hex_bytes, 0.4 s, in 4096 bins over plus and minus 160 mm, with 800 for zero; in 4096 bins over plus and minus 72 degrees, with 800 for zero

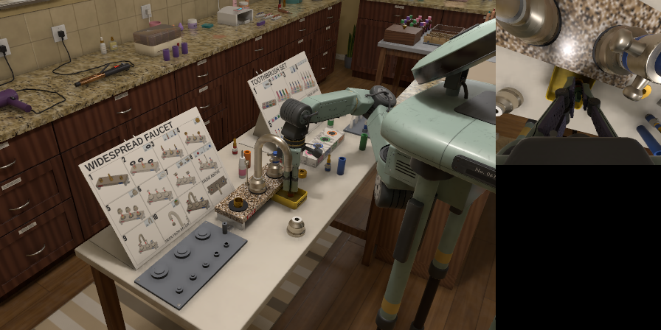R 137 753 1074, 0 100 0, 25 0 97, 10. Base. Camera 1664, 0 54 84, 100 0 0

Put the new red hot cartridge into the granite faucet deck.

800800800800800800C4E800800800
